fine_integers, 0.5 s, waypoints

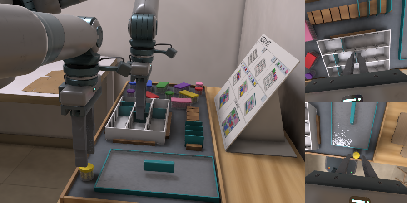R 431 -185 857, 0 0 -100, 5 -100 0, 45. L 498 125 834, 0 0 -100, 5 -100 0, 16. Camera 658 -803 1228, -13 93 -35, 99 15 4
43107,-18472,85707,-31371,-725,-24,4545,49784,12482,83411,-31379,-830,13,1620

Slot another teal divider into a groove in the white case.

43115,-18467,85707,-31375,-726,-22,4545,50121,12456,85391,-31379,-823,9,1620
